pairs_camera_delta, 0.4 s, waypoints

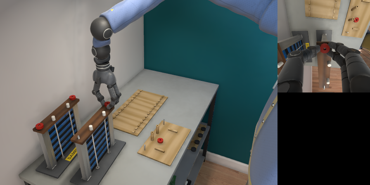R -151 47 1147, 2 86 51, 90 21 -39, 20, tips 0 -21 176, 15 24 178, -15 20 178. Base. Camera 907, -2 -86 -52

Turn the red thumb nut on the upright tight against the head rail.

position x=+3 y=-1 z=+1 rotation rx=+1.2 ry=+40.3 rz=+24.2 grip=-15 thumb thumb_x=+0 thumb_y=+8 thumb_z=-3 index index_x=+0 index_y=-5 index_z=-1 middle middle_x=+0 middle_y=-6 middle_z=-2 | base forward=+0 left=+0 turn_left=+0.0
